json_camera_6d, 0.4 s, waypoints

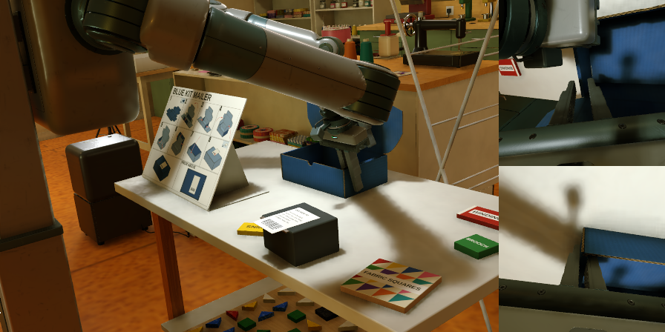R 270 48 1438, 30 85 43, -59 -18 79, 9. L 303 -60 1462, 38 92 5, -52 17 84, 24. Base. Camera 516, -10 -95 -29
{"right": {"position": [0.270, 0.048, 1.438], "rotation": [-0.747, 0.489, -0.451, -0.592, -0.181, 0.785], "gripper": 0.009}, "left": {"position": [0.303, -0.060, 1.462], "rotation": [-0.766, 0.346, -0.542, -0.518, 0.169, 0.839], "gripper": 0.024}, "base": [0.000, 0.000, 0.000]}

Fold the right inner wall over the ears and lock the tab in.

{"right": {"position": [0.270, 0.050, 1.439], "rotation": [-0.748, 0.487, -0.451, -0.592, -0.181, 0.785], "gripper": 0.000}, "left": {"position": [0.310, -0.054, 1.454], "rotation": [-0.765, 0.348, -0.541, -0.509, 0.188, 0.840], "gripper": 0.024}, "base": [0.000, 0.000, 0.000]}
